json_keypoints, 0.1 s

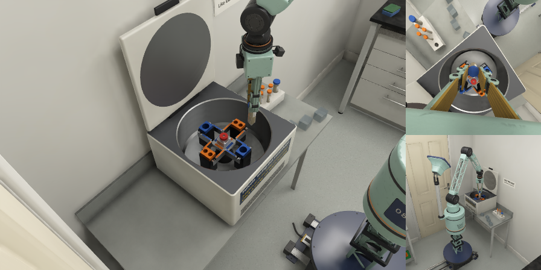R 193 -597 380, -2 -1 -100, 71 70 -2, 33. Base. Camera 875 -159 1167, -45 -46 -77, -66 74 -6
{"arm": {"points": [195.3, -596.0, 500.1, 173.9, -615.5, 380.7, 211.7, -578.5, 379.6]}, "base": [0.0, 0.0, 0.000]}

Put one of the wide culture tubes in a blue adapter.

{"arm": {"points": [245.3, -579.8, 485.1, 237.9, -587.1, 365.2, 252.3, -572.9, 365.1]}}
